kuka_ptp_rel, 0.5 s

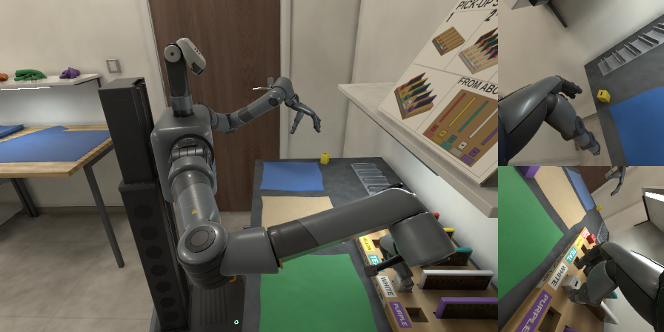R joints 3 82 9 92 116 -77 -86, 519 -488 873, 34 -5 -94, 18 98 1, 45, tips 17 16 124, 26 77 124, 6 77 125, -13 40 67. L joints 29 59 -11 128 51 -96 45, 549 258 952, 0 0 -100, -100 0 0, 96, tips 17 13 122, 29 -106 123, 6 -107 125, -18 -107 121. Torso joints 520. Base. Camera 140 -881 1379, 11 89 -45, 99 -15 -5

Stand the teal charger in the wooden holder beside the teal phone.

R: PTP_REL {A1 -5.56, A2 2.98, A3 2.61, A4 16.21, A5 -2.51, A6 10.93, A7 13.76}
R: GRIP(44.4)
L: PTP_REL {A1 0.05, A2 -0.02, A3 -0.08, A4 -0.04, A5 -0.04, A6 0.00, A7 0.01}
